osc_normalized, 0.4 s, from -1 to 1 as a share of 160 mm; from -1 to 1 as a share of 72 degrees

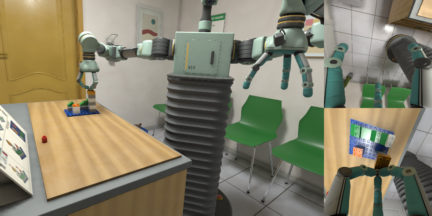R 184 -552 140, -2 1 -100, -52 85 1, 10, tips 0 -14 132, 11 6 133, -11 6 132. L 481 226 249, 0 0 -100, 0 -100 0, 142, tips 0 82 147, 71 -41 147, -71 -41 147. Base. Camera 1067 27 298, -95 -21 -23, -22 97 6

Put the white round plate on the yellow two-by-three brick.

[0.002, -0.002, -0.025, 0.000, 0.000, 0.000, 1.00, 0.000, 0.000, 0.000, 0.000, 0.000, 0.000, 0.000, 0.000, 0.000, 0.000, 0.000, 0.000, 0.000, 0.000, 0.000, -1.00, 0.000, 0.000, 0.000, 0.000, 0.000, 0.000, 0.000, 0.000, 0.000, 0.000, 0.000, 0.000]
